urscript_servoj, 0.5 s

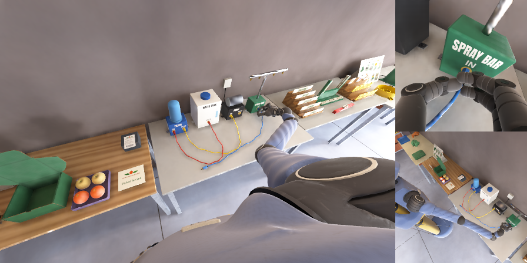R joints 29 27 70 51 -54 -50 50, 782 -950 55, 81 -5 -58, 16 -94 30, 0, tips 0 -9 159, 15 1 158, -15 9 162. Torso joints 876. Base. Head -24 49. Camera 126 -40 889, 60 -26 -76, -41 -91 0
servoj([0.5100, 0.4633, 1.2203, 0.8867, -0.9480, -0.8666, 0.8760])
rq_move(255)
set_thumb([0.000, -0.009, 0.159])
set_index([0.015, 0.001, 0.158])
set_middle([-0.015, 0.009, 0.162])
set_torso([0.876])
set_base([0.000, 0.000, 0.0000])
set_head([-0.4177, 0.8560])

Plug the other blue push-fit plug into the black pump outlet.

servoj([0.5039, 0.4588, 1.2280, 0.9024, -0.9584, -0.8722, 0.8852])
rq_move(201)
set_thumb([0.000, -0.028, 0.159])
set_index([0.015, 0.026, 0.161])
set_middle([-0.015, 0.027, 0.161])
set_base([0.000, 0.000, -0.0005])
